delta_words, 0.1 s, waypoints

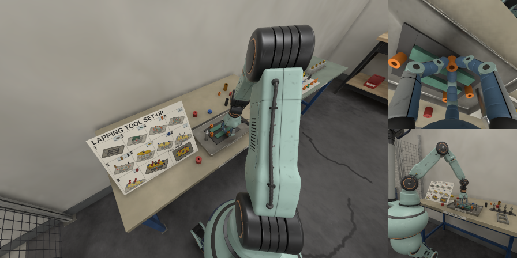R 207 648 520, 0 100 2, -79 1 -62, 14, tips 0 -15 146, 13 7 146, -13 7 146. Base. Camera 694, 0 77 64, 100 0 0

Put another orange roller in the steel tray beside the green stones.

R down 2 tipnear 1 ccw 1 close 14t500511495i488492492m511493493 B500500500
